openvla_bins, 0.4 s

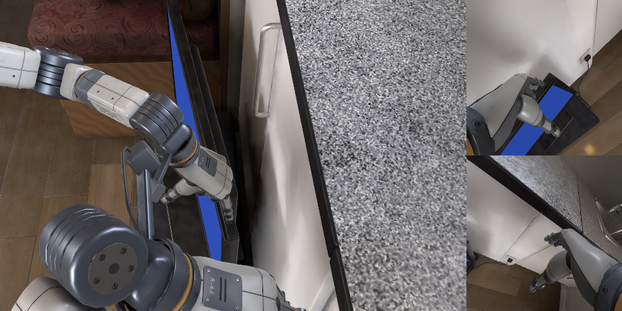R 0 173 500, -3 58 81, 100 3 2, 96, tips 15 -12 123, 21 106 124, 4 106 125, -13 107 122, -28 104 102. L -60 89 837, -25 54 80, -96 -24 -14, 70, tips 15 12 123, 21 -105 125, 5 -40 64, -9 -37 59, -21 -38 55. Camera 1471, 3 -58 -81

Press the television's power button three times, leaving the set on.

128 128 128 128 128 128 255 128 128 128 128 128 128 128 128 128 128 128 128 128 128 128 128 91 93 128 128 128 255 128 129 128 128 128 128 127 75 178 126 74 178 121 76 167
